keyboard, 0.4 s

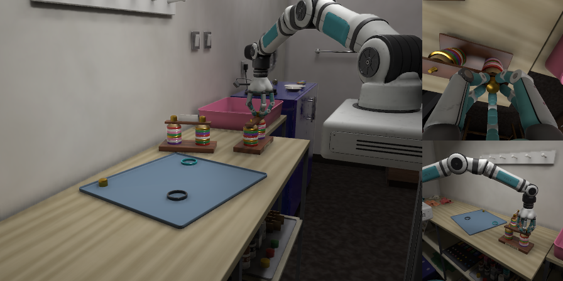R 202 309 1560, 0 100 0, 87 0 49, 28, tips 0 -22 145, 21 -7 146, 13 18 146, -13 18 146, -21 -7 146. Base. Camera 443, 0 27 96, 100 0 0

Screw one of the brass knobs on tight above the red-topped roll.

> r1 q45 z3 thumb 0 -1 1 index 2 -1 -1 middle 1 1 0
